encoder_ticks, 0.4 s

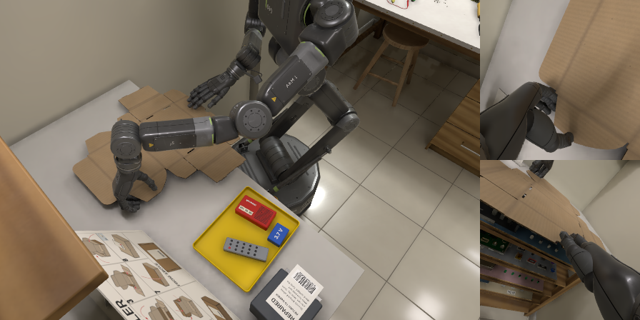R joints -6 20 -58 124 -38 -68 54, 289 -13 786, 31 6 -95, 93 18 31, 29, tips 55 104 74, 27 143 97, 5 152 104, -18 145 97, -40 123 85. L joints 63 21 -38 45 33 -84 9, 611 313 858, -42 12 -90, -91 -7 41, 49, tips 15 -14 125, 21 -78 125, 4 -78 126, -13 -78 122, -27 -81 109. Torso joints 319. Base. Camera 532 838 1664, -22 -54 -81, -93 37 1
1984,2278,1388,3464,1614,1278,2659,29,55,104,74,27,143,97,5,152,104,-18,145,97,-40,123,85,2762,2288,1611,2559,2426,1087,2148,49,15,-14,125,21,-78,125,4,-78,126,-13,-78,122,-27,-81,109,319,0,0,2048

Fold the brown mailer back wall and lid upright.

2074,2217,1406,3416,1689,1246,2613,29,55,104,74,27,143,97,5,153,102,-18,145,97,-40,123,85,2762,2287,1610,2555,2426,1089,2146,48,15,-15,124,21,-79,125,4,-78,126,-13,-78,122,-27,-81,109,320,0,0,2048
